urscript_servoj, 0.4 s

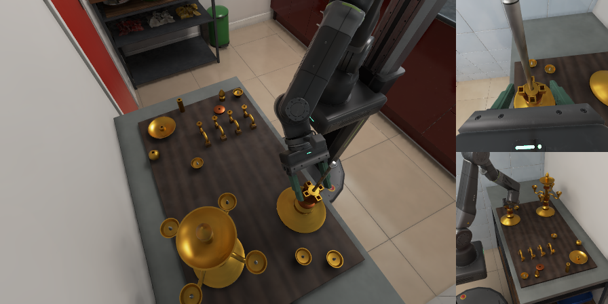R joints -30 34 98 70 43 68, 409 346 1026, 1 75 -67, 100 -1 0, 74. Torso joints 536. Base. Camera 686 476 1581, -18 -51 -84, -92 40 -4
servoj([-0.5318, 0.5949, 1.7175, 1.2227, 0.7486, 1.1933])
rq_move(82)
set_torso([0.536])
set_base([0.000, 0.000, 0.0000])

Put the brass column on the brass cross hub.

servoj([-0.3512, 0.5552, 1.7613, 1.1516, 0.8698, 1.1192])
rq_move(157)
set_base([0.000, 0.000, -0.0003])
